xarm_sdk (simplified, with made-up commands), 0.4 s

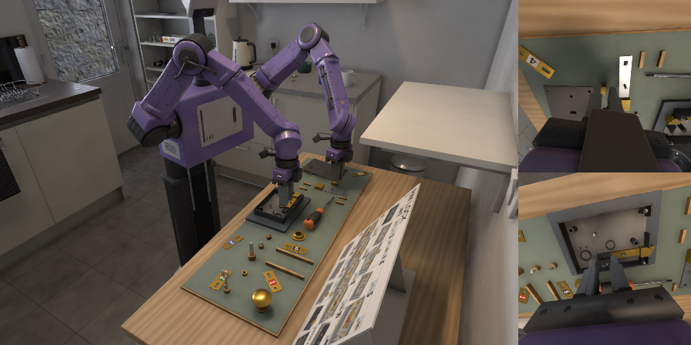R 441 -27 74, 0 0 -100, -22 98 0, 23. L 475 226 51, 0 0 -100, -2 -100 0, 15. Base. Camera 984 -720 679, -59 63 -50, 74 67 -3
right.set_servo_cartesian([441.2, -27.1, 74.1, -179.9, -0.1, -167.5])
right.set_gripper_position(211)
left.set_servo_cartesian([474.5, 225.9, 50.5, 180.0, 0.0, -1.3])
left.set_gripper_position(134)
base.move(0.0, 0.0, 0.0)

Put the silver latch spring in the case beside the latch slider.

right.set_servo_cartesian([440.8, -25.8, 68.9, -180.1, 0.0, -168.1])
right.set_gripper_position(168)
left.set_servo_cartesian([474.4, 225.6, 50.8, 180.0, 0.0, -1.3])
base.move(0.1, 0.0, 0.0)
